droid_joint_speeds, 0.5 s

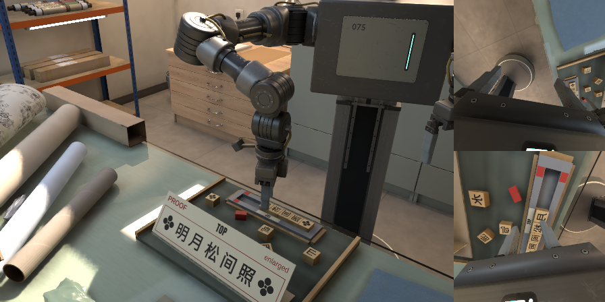R joints 96 29 -114 110 -68 -2 75, 480 -215 80, 0 0 -100, -100 -7 0, 44. L joints 131 21 -127 125 -52 21 -136, 431 172 255, 0 0 -100, 58 -82 0, 110. Torso joints 686. Camera 1316 -33 678, -83 -29 -48, -33 94 0

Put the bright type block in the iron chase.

[0.07, -0.22, -0.17, -0.49, 0.17, 0.24, -1.98, 0.60, 0.00, 0.00, 0.00, 0.00, 0.00, 0.00, 0.00, 0.00, 0.002]
